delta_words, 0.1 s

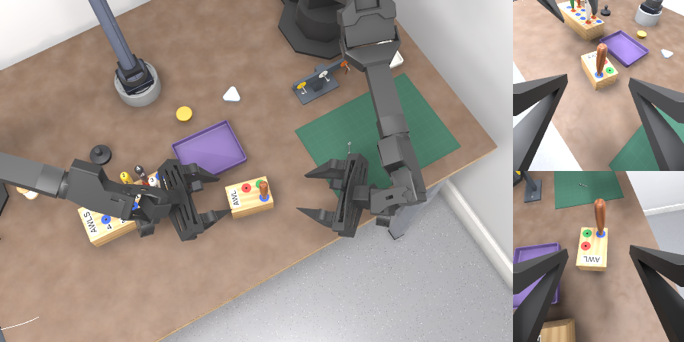R -112 1004 342, 69 67 27, 36 0 -93, 66. L 58 996 343, -81 54 22, 25 -2 97, 66. Camera 1142, -4 93 36, 100 4 0

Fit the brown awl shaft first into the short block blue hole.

done
